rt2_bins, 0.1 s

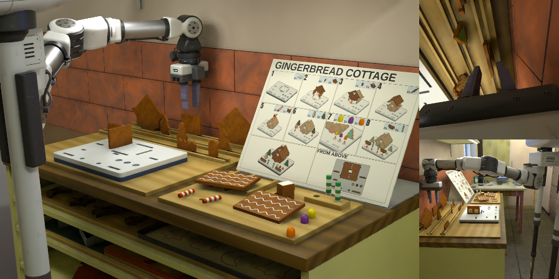R 874 5 960, 0 0 -100, 98 -17 0, 31. Base. Camera -681 -1102 1360, 80 54 -26, 55 -83 -2

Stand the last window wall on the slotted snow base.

0 128 128 123 128 128 129 183 128 128 128
